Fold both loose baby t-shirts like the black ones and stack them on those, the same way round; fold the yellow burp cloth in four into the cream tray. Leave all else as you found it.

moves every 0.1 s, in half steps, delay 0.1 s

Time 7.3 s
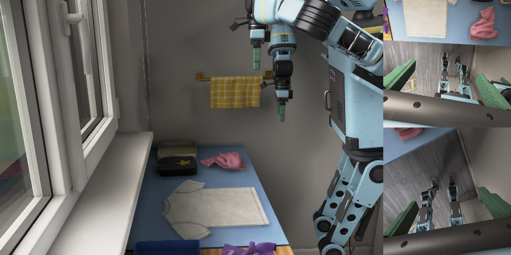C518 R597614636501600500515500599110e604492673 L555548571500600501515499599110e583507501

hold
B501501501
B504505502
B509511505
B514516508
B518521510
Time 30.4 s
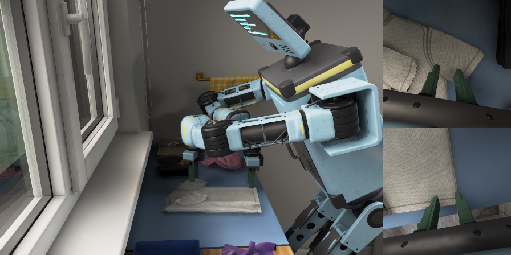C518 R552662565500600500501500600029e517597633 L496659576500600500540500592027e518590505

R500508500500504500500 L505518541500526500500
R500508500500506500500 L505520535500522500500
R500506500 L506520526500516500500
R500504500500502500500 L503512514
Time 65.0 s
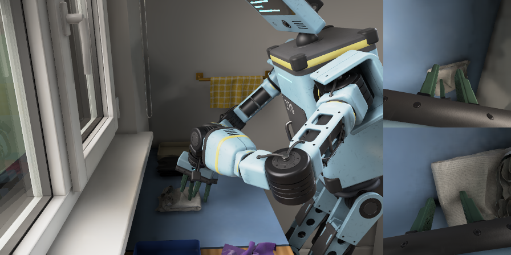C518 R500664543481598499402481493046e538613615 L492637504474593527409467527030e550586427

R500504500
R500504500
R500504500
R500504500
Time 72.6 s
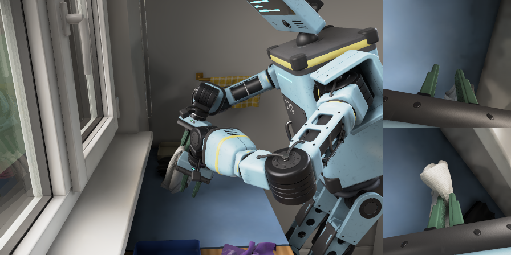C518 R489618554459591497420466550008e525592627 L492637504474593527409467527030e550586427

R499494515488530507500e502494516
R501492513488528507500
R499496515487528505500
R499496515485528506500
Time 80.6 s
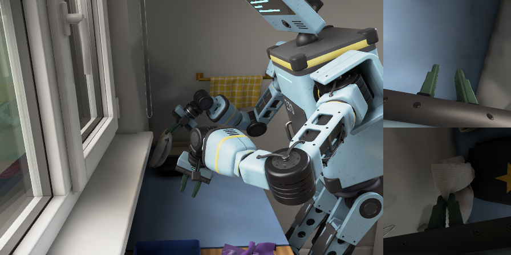C518 R471626616428569497569572503007e571625649 L492637504474593527409467527030e550586427

R537528501499502496500e537508507
R537532501499502496500
R537534501500500496500
R535534502
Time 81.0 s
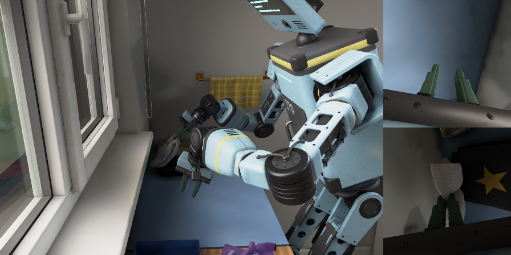C518 R479633617430571498571570502007e580627650 L492637504474593527409467527030e550586427

R532534501501500497500
R532536501
R532536501499500498500
R532536501499500498500
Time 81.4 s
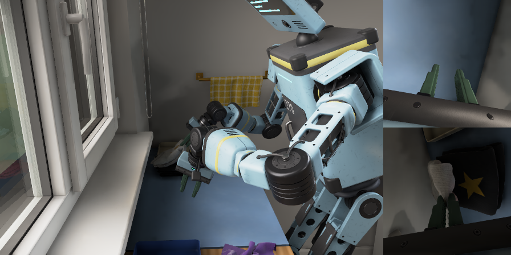C518 R487641617431572498572569502007e589628651 L492637504474593527409467527030e550586427

R530536501499500498500
R530538501500500496500e534498506
R528538500e531498508
R523532500
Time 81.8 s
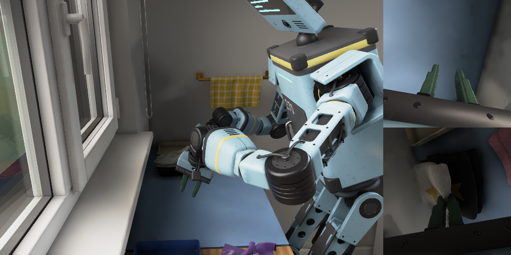C518 R493649617432573498573568503007e597628652 L492637504474593527409467527030e550586427

R517524500499500498500
R509510501
hold
R500500500
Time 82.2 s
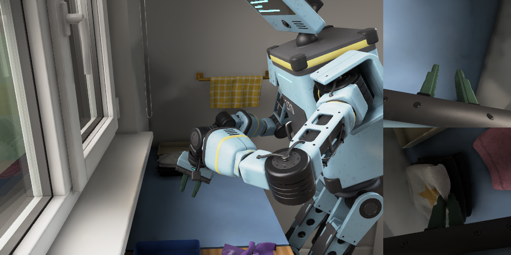C518 R495652617433574498574567502007e600628652 L492637504474593527409467527030e550586427

hold
R500500500500500500504
hold
R502498499499500498520
R504494500
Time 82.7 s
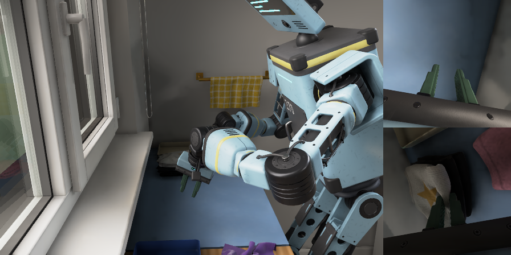C518 R496652617433574498574567502025e600628652 L492637504474593527409467527030e550586427

R511488502502500499511
R526478501503498497500
R534468500505496496500
R526464496510488492500
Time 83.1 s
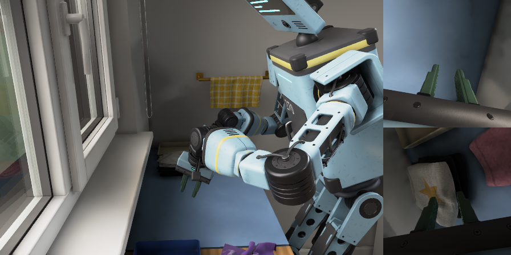C518 R501647617434575498575566505036e601627654 L492637504474593527409467527030e550586427

R512462491515480488500
R502462489517476487500
R501462485518476485500e438480522
R503464486518476485500e436480518
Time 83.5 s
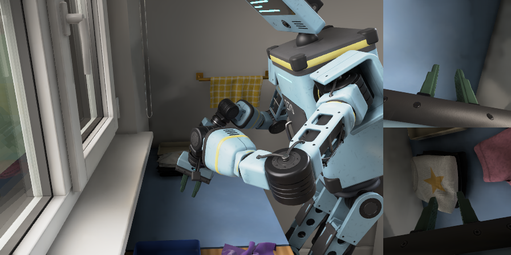C518 R502639615442582498579556525036e591623659 L492637504474593527409467527030e550586427

R502468489518474487505e443482513
R500474489517474489500e450482510
R496476491516472492504
R493480492514472492500
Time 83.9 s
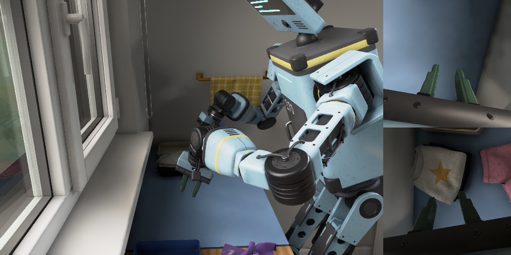C518 R503633612450586498575545548045e580619662 L492636504474593527409467527030e550586427

R491480493514472492504
R489480494514472492500
R486480492514472492505
R485482493514472492500
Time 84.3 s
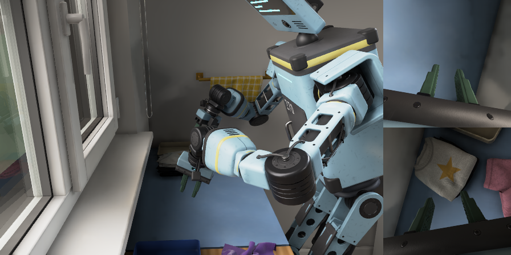C518 R500628611455589498565534568054e571615663 L492637504474593527409467527030e550586427

R483486494514470492504
R479488495514470492500
R479490495514472492500
R481494496511478494500e468478501
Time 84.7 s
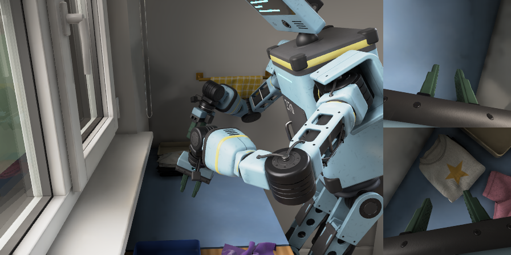C518 R496626610461592499549522584058e562611662 L492637504474593527409467527030e550586427

R487496499507486495500e477478507
R494498500504492499500e489486506
R497500499502496499503
R500500500500500500500
